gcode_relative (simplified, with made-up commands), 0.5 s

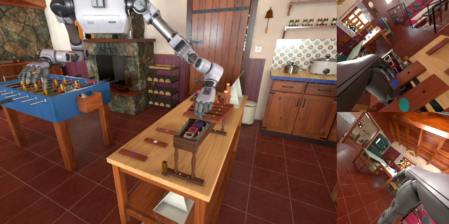R 330 -279 370, 50 -3 -87, 86 9 49, 96, tips 15 -12 123, 26 105 124, 5 106 125, -16 106 122, -40 102 103. L 444 514 231, 0 -1 -100, -85 53 0, 29, tips 15 -25 124, 22 -69 125, 5 -69 124, -12 -42 56, -28 -39 51. Base. Camera 1228 326 574, -92 4 -38, 4 100 -1

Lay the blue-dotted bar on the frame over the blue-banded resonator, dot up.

T2 G91 G1 X0.1 Y0.5 Z-9.7 A0.0 B0.0 C0.0 S14.6
